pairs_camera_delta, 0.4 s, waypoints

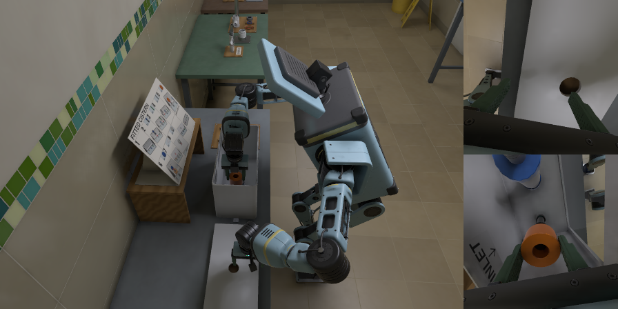R 18 100 1419, 4 71 70, 100 3 -8, 57. L 66 425 1267, 3 71 70, -100 -3 8, 98. Base. Camera 1264, -4 -71 -70

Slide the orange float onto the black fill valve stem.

R: position x=+1 y=+33 z=+32 rotation rx=-0.1 ry=+0.0 rz=+0.1 grip=-4 | L: position x=+0 y=+0 z=+0 | base forward=+0 left=+0 turn_left=+0.0
